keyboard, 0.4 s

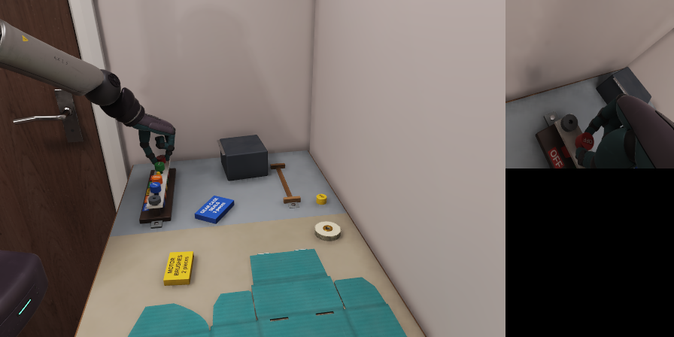R -249 415 894, 0 100 -1, 79 0 61, 8, tips 17 31 124, 15 62 125, 7 45 63, -10 43 57, -22 42 52. Base. Camera 483, -1 45 89, 100 3 0

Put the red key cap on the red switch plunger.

> f4 x8 index 0 -1 0 middle 0 0 -1 ring 0 0 -2 little 1 0 -1
